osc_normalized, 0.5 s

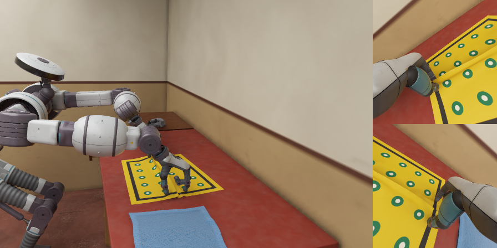R 822 -643 824, -1 0 -100, 98 18 -1, 38, tips 21 18 153, 22 98 155, 8 55 93. L 745 -289 840, 0 -1 -100, -98 -18 1, 0, tips 22 -50 152, 25 -69 154, 9 -56 79. Base. Camera 655 -1689 1379, 18 95 -26, 98 -18 4

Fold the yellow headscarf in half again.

[0.007, 0.003, -0.041, 0.000, 0.000, 0.000, 0.50, 0.003, 0.047, -0.003, 0.004, -0.037, -0.004, 0.000, 0.000, 0.000, 0.000, 0.000, 0.000, 0.000, 0.000, 0.000, 1.00, 0.000, 0.000, 0.000, 0.000, 0.000, 0.000, 0.000, 0.000, 0.000, 0.000, 0.000, 0.000]
